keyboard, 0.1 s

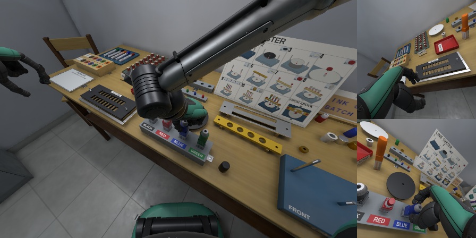R 22 313 227, 0 100 -2, 70 1 71, 26, tips 15 25 125, 24 65 126, 7 66 126, -10 43 56, -22 42 51. L -436 222 305, 0 100 0, -16 0 -99, 47, tips 15 -16 124, 24 -77 125, 7 -78 126, -10 -40 66, -21 -39 60. Base. Camera 427, 0 78 63, 100 -1 0

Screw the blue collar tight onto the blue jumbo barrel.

R> q11 z11 thumb 0 -1 0 index 0 2 0 middle 0 2 0 ring 0 -1 2 little 0 -2 2
